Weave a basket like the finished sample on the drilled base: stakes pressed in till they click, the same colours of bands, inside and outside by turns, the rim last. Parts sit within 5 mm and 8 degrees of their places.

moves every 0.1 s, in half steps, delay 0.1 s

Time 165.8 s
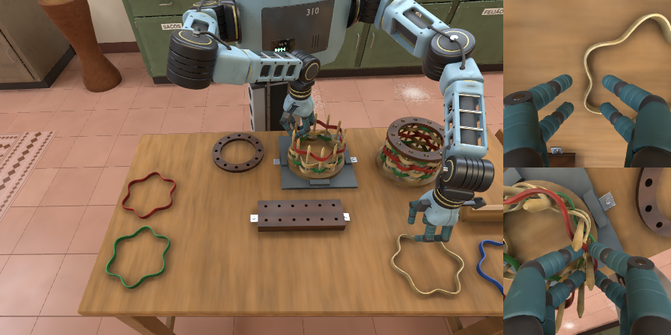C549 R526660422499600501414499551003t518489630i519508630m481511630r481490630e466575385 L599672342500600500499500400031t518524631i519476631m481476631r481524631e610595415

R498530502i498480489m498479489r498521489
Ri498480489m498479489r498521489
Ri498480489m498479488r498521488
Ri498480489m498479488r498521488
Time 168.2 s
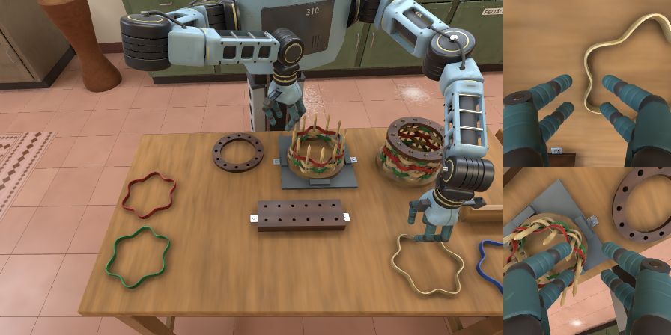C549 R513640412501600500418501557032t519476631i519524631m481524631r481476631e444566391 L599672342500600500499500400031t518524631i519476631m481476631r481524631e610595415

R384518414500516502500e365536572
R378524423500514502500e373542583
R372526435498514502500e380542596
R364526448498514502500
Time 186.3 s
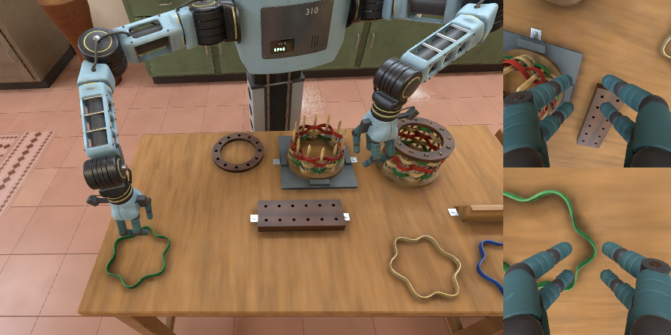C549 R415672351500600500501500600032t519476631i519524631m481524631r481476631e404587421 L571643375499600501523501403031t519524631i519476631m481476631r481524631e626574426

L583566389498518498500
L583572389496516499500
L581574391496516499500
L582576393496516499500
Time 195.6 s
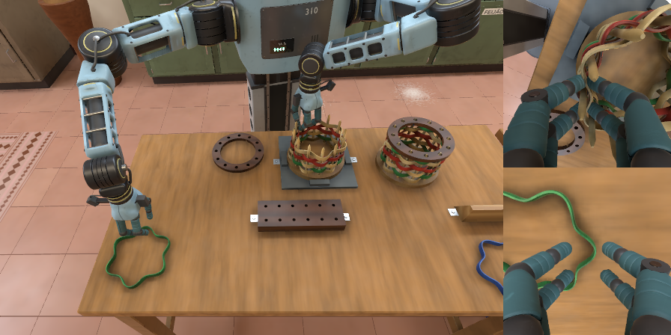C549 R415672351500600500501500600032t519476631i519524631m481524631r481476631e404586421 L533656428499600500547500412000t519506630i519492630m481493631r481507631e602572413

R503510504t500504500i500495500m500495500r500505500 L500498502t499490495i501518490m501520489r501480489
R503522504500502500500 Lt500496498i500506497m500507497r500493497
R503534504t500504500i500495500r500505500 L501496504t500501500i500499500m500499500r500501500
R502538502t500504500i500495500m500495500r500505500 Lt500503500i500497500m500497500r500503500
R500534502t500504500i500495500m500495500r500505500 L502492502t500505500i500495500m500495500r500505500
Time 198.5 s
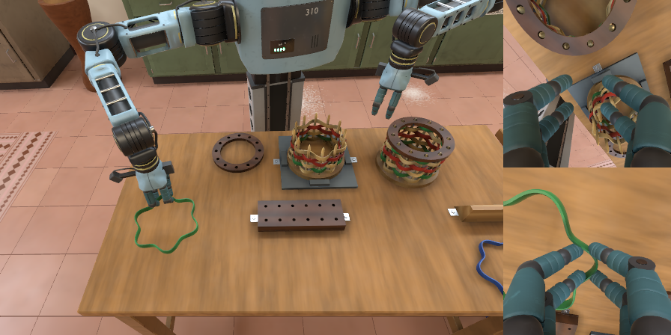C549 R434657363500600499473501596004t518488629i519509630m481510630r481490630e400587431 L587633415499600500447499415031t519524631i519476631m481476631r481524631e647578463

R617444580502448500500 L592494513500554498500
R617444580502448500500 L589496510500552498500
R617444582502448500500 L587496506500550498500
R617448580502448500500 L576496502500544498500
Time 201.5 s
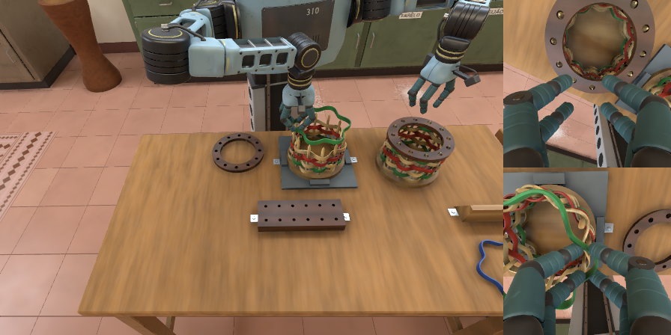C549 R524642413500600500400500501004t518489630i519509630m481510630r481490630e453572387 L612631417500600500412500453031t519524631i519476631m481476631r481524631e649585483

Ri498479489m498477487r498522488
Ri498479489m498477487r498522488
Ri498479489m498477487r498522488
R498504502i498479489m498477487r498522488
R498512502500502500500i498479489m498477487r498522488
R498522502500504500500i498479489m498477487r498522488
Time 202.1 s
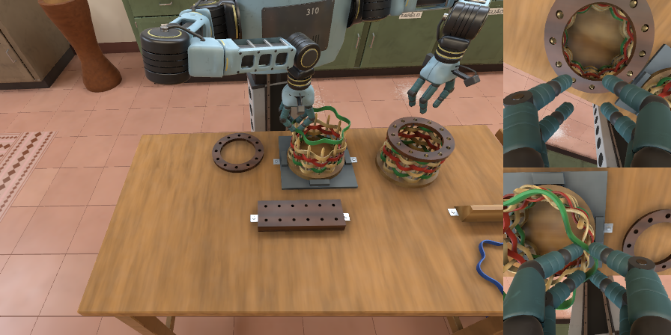C549 R523642413500600500400500501004t518489630i519509630m481510630r481490630e453572387 L612631417499600500412499453031t519524631i519476631m481476631r481524631e649585483

R496528503i498479489m498477487r498522488
R496532503i498480489m498477487r498522488
R496534503i498480489m498477487r498522488
R498536502i498479489m498477487r498522488
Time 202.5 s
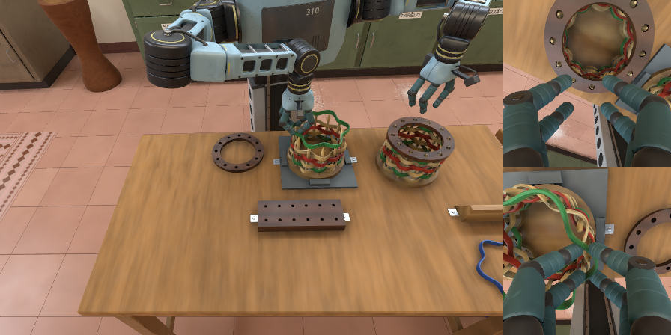C549 R523646413500600500400500503004t518489630i519509630m481510630r481490630e454574387 L612631417499600500412499453031t519524631i519476631m481476631r481524631e649585483

R498534500i498479489m498477487r498522488
R498530500i498480489m498477487r498522488
Ri498480489m498477487r498522488
Ri498480489m498477487r498522488
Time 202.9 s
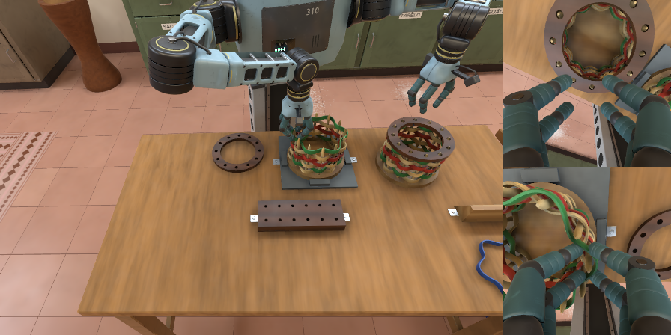C549 R523652413500600501400500503004t518489630i519509630m481510630r481490630e455577386 L612631417500600500412499453031t519524631i519476631m481476631r481524631e649585483

R496502503500500498500t502513494i498480489m498477487r498522488
Ri498480489m498477487r498522488
Ri498479489m498477487r498522488
Ri498479489m498477487r498522487
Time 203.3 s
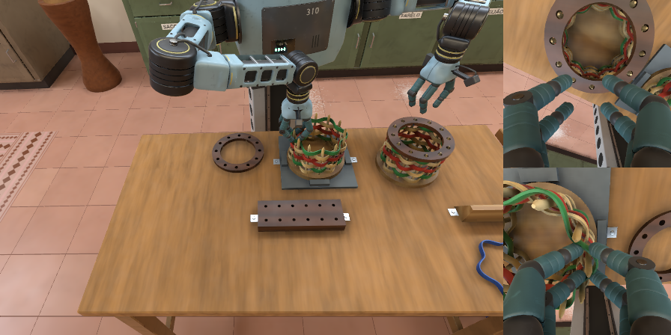C549 R523653413500600500400500503004t519489630i519509630m481510630r481490630e455577386 L612631417499600500412499453031t519524631i519476631m481476631r481524631e649585483

Rt500507497i499488495m499487494r499513494
R498498500t500501500i500499500m500499500r500501500
Rt500498500i500502500m500502500r500498500
R498496500t500496500i500504500m500504500r500496500
R498494502t500490500i500511500m500510500r500489500
R498490502t500488501i500514500m500513500r500487500
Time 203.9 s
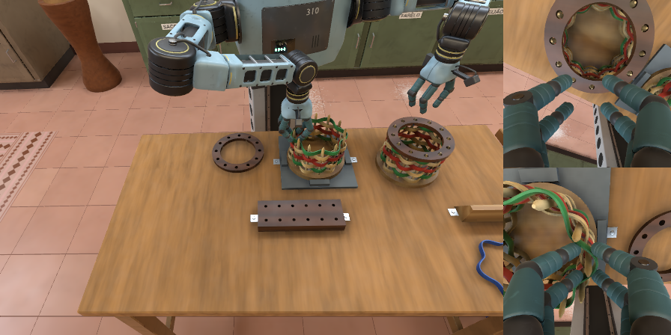C549 R523653413501600500400500503012t518485630i519513631m481514631r481486631e454577386 L612631417499600500412499453031t519524631i519476631m481476631r481524631e649585483

R498478502t500492501i500511500m500510500r500490500
R498460502t500497501i500505500m500505500r500495500
R496444501r500499500
R493434497
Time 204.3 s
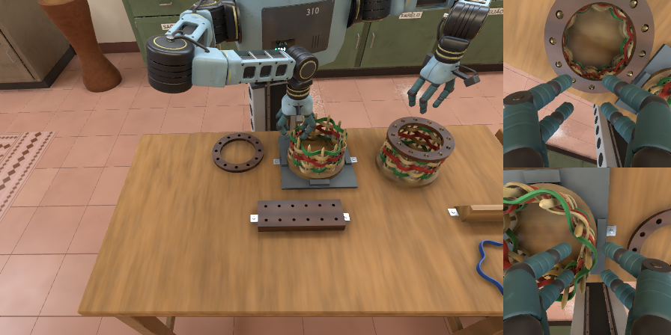C549 R523649413501600500400501503032t518476631i519524631m481524631r481476631e454576386 L612631417499600500412499453031t519524631i519476631m481476631r481524631e649585483

R479432486500500502500
R453434468
R425442447e401480535
R403456431
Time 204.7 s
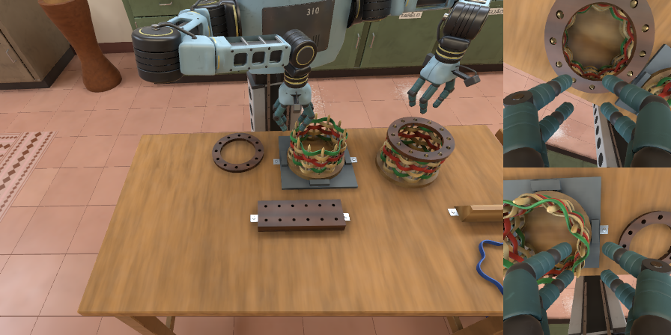C549 R520638410500600500400500503032t518476631i519524631m481524631r481476631e449571388 L612631417499600500412499453031t519524631i519476631m481476631r481524631e649585483

R389470421
R385480418
R385484418
R387486422
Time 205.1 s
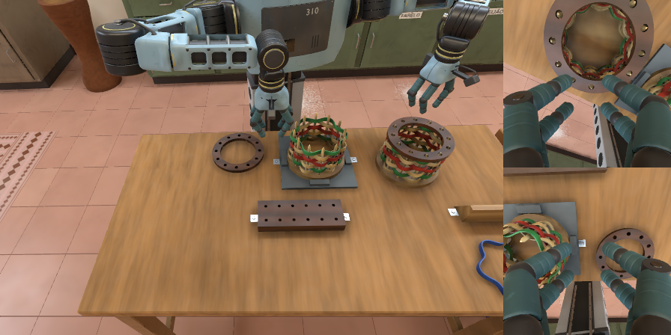C549 R503633397501600501400501503032t518476631i519524631m481524631r481476631e429572396 L612631417499600500412499453031t519524631i519476631m481476631r481524631e649585483

R400488431
R419490446
R444494464
R468496480
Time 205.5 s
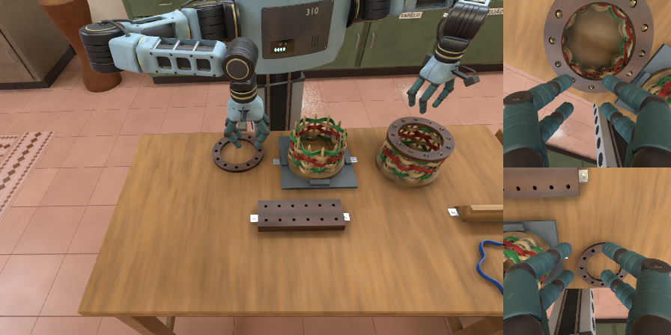C549 R489631387501600501400501503032t518476631i519524631m481524631r481476631e416576406 L612631417499600500412499453031t519524631i519476631m481476631r481524631e649585483

hold
hold
hold
hold
hold
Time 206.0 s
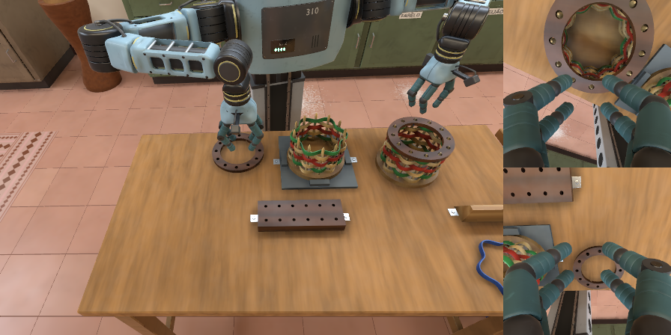C549 R486631385500600501400500503032t518476631i519524631m481524631r481476631e413576409 L612631417500600500412500453031t519524631i519476631m481476631r481524631e649585483

B492500500
B477500500
B462500500
B452500500
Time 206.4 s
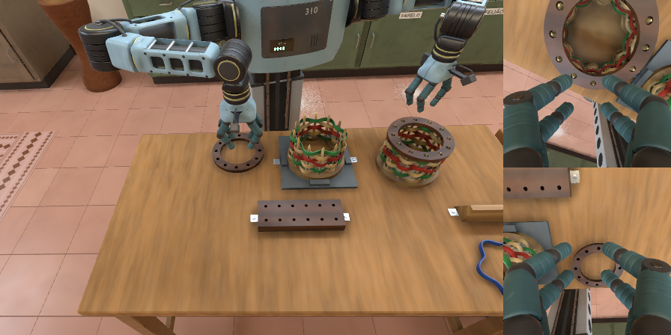C549 R485632389500600501400500503032t518476631i519524631m481524631r481476631e412576413 L611632421499600501412500453031t519524631i519476631m481476631r481524631e648585488

B448500501
B452500501
B463500500
B479500500
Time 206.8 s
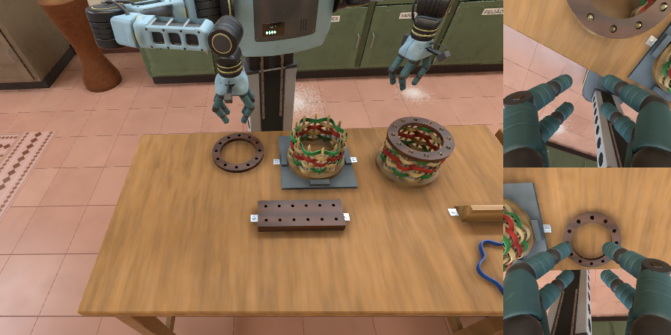C549 R480630413500600500400500503032t518476631i519524631m481524631r481476631e408576433 L606630445500600499412499453031t519524631i519476631m481476631r481524631e644585508

hold
hold
hold
hold
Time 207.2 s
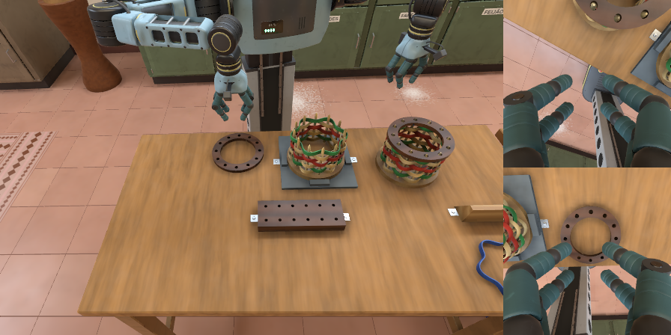C549 R480631414500600501400500503032t518476631i519524631m481524631r481476631e408576438 L606631446500600500412500453031t519524631i519476631m481476631r481524631e643585513

hold
hold
hold
hold
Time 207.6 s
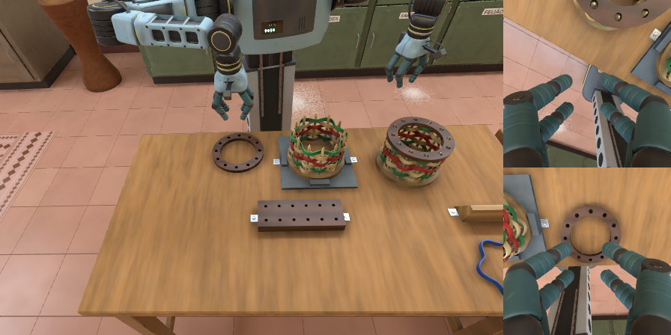C549 R480631415500600500400500503032t518476631i519524631m481524631r481476631e407576438 L606631447500600500412500453031t519524631i519476631m481476631r481524631e643585513

R493514497500488500500t500494500i500506500m500506500r500494500
R489528498500476500500t500489500i500512500m500511500r500489500
R484542499500462500500i500511500r500489500
R481550495500456500500
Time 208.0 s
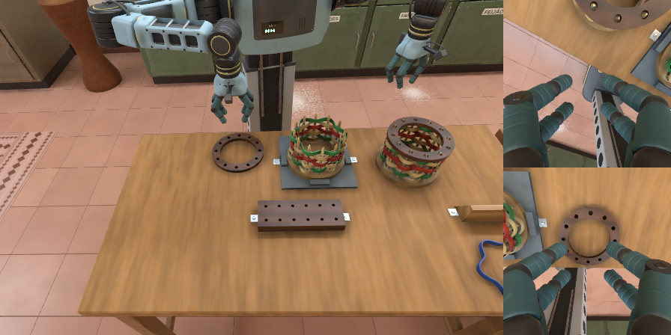C549 R479633414500600501400500496046t518469631i519531631m481531631r481470631e407577438 L606631446500600500412500453031t519524631i519476631m481476631r481524631e643585513

R479556494500452500500
R478558492498450500500
R479558494498448498500
R479558494500448498500
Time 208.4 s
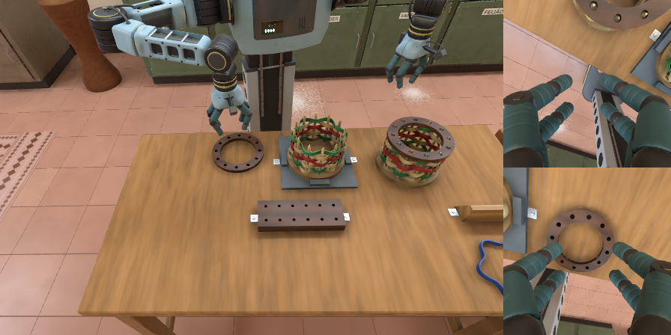C549 R476642412499600501405500470054t518465631i519535631m481535631r481465631e406581440 L606631446500600500412500453031t519524631i519476631m481476631r481524631e643585513

R479558494500450498500
R479558494500450500500
R479558494498450500500
R480558493498450500500
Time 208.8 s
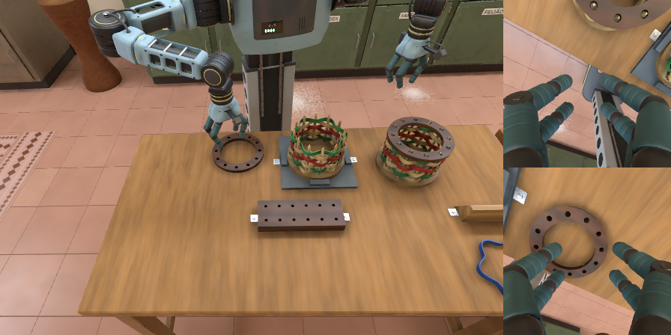C549 R473652411500600501416500445054t518465631i519535631m481535631r481464631e404584441 L606631446500600500412500453031t519524631i519476631m481476631r481524631e643585513

R479558494498450500500
R480558493500450498500
R480560493500454498500e500510500
R483564495500460500500
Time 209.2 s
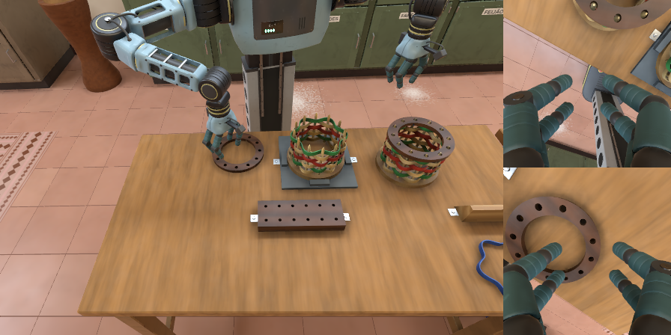C549 R470661410500600501434500424054t518465631i519535631m481535631r481464631e403587442 L606631446500600500412500453031t519524631i519476631m481476631r481524631e643585513

R487562496498472500500
R492554500
R496538501
hold
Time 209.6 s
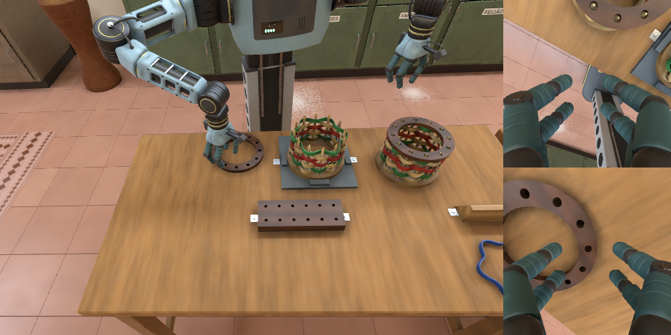C549 R468671409500600500447500415054t518465631i519535631m481535631r481464631e404589441 L606631446500600500412500453031t519524631i519476631m481476631r481524631e643585513

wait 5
R500498502
hold
hold
R501510504t500505500i500495500m500495500r500505500
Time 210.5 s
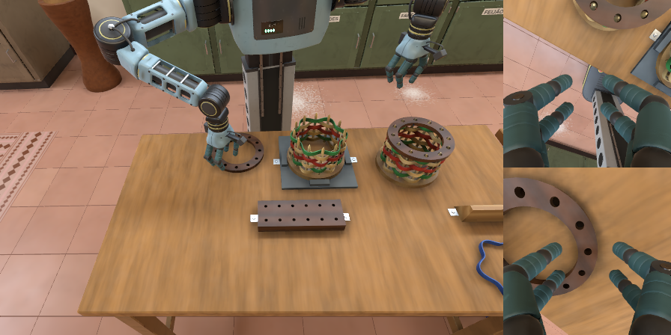C549 R468672409500600500447500415054t518465631i519535631m481535631r481464631e404589441 L606631446500600500412500453031t519524631i519476631m481476631r481524631e643585513

R501524504
R501536504t500505500i500495500r500505500
R501540504t500505500i500495500m500495500r500505500
R501536504t500505500i500495500m500495500r500505500
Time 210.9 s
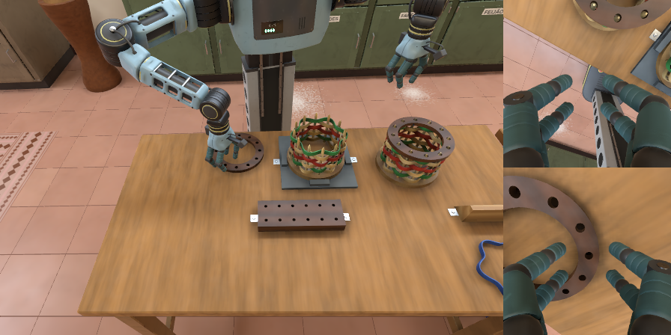C549 R468676409500600500447500415045t518470631i519531631m481531631r481469631e405590440 L606631446500600500412500453031t519524631i519476631m481476631r481524631e643585513

R500528502t500505500i500495500r500505500
Rt500506500i500495500m500495500r500505500
Rt500506500i500495500m500496500r500505500
Rt500506500i500495500m500496500r500505500
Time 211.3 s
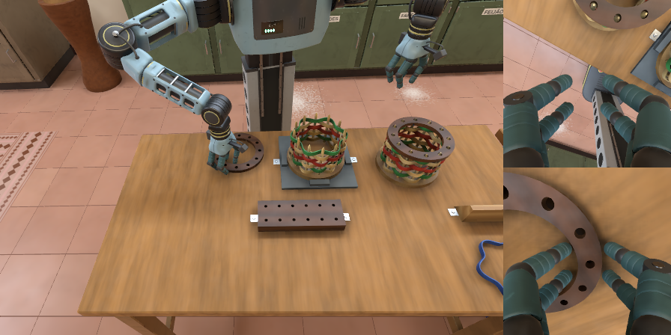C549 R468680409500600500447500415033t518477631i519526631m481526631r481474631e406592439 L606631446500600500412500453031t519524631i519476631m481476631r481524631e643585513

Rt500506500i500495500m500496500r500505500
Rt500500499i500495500m500496500r500505500
Rt500499499i500501500m500501500r500505500
Ri500501500m500501500r500505500
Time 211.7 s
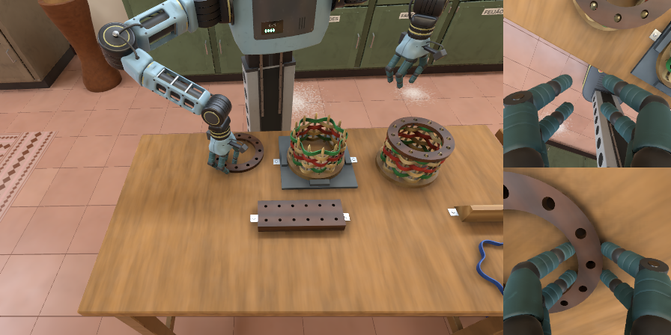C549 R468680409500600500447500415026t518479631i519522631m481523631r481480631e406592439 L606631446500600500412500453031t519524631i519476631m481476631r481524631e643585513

Rt500505499i500494499m500495499r500504499
Rt500511497i500483495m500484495r500514495
R498500502t500513495i500479492m500480493r500518492
Rt500512496i500481493
R498496502i500481493
R500476502t501512496m500481493
R500452502i500480492r500518492
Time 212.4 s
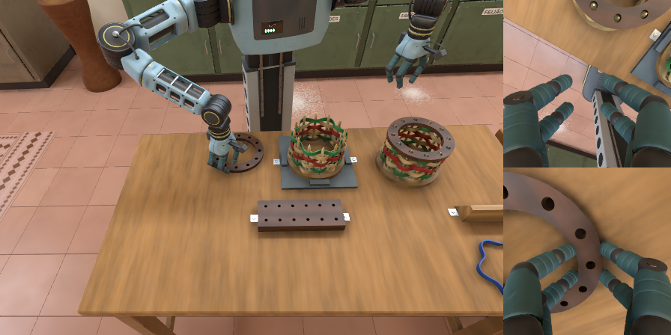C549 R468680410500600500447500415023t518481630i519521631m481521631r481483631e406592439 L606631446500600500412500453031t519524631i519476631m481476631r481524631e643585513

R504420501t501513496
R513394502500502500500i500479492m500480493r500519492
R528378499500506500500t500515494i500477490m500478491r500522490e499462496
R544370496502512500500t500517494i500474489m500475490r500524489e513458483
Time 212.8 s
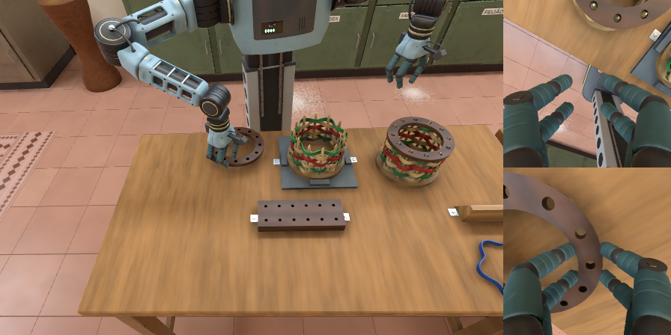C549 R470668409500600499446499416023t518481631i519521631m481521631r481482631e404588441 L606631446500600500412500453031t519524631i519476631m481476631r481524631e643585513

R558368495502514500500e527454469
R568370495502518500500
R588388494502522500500
R608414492502528500500
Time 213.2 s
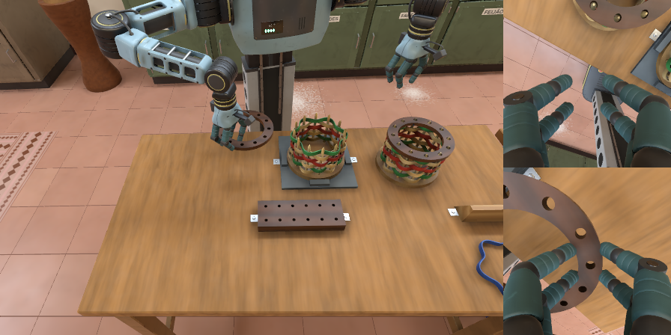C549 R477650408500600500441500419022t518482631i519520631m481521630r481483631e407583438 L606631446500600500412500453031t519524631i519476631m481476631r481524631e643585513

R626446491502532500500
R641472490500534500500
R644488489500536500500
R646496489500536498500e637486438
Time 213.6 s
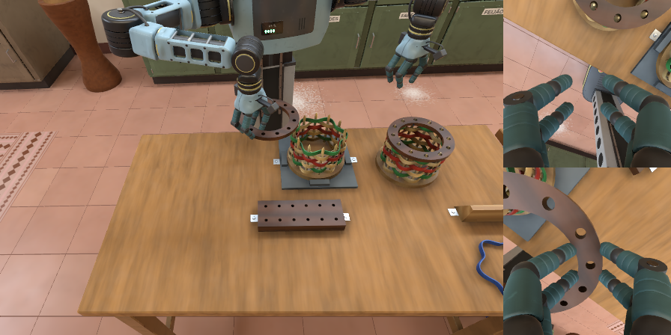C549 R495639406499600500429500430022t518482631i519520631m481521630r481483631e422577426 L606631446500600500412500453031t519524631i519476631m481476631r481524631e643585513

R641498490500536498500
R631502492500532498500
R601512493498524498500
R566520496497516496500
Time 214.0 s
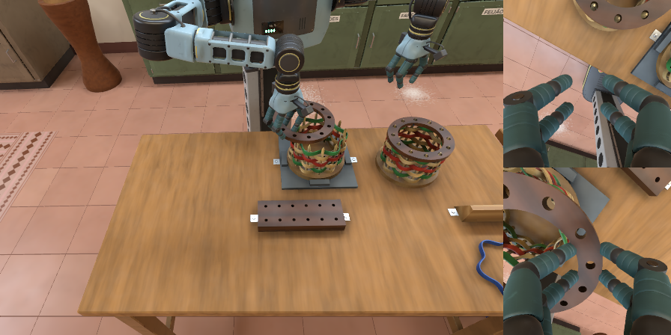C549 R517639404499600501417499445022t518482631i519520631m481521630r481483631e443575417 L606631446500600500412500453031t519524631i519476631m481476631r481524631e643585513

R534520498
hold
R502504502500502498500
hold
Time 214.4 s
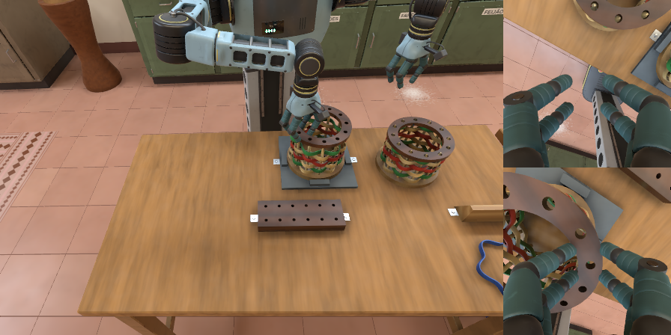C549 R526642404499600500413499451022t518482631i519520631m481521630r481483631e451577415 L606631446500600500412500453031t519524631i519476631m481476631r481524631e643585513

hold
hold
R498508502499500496500
R496518503501502494500
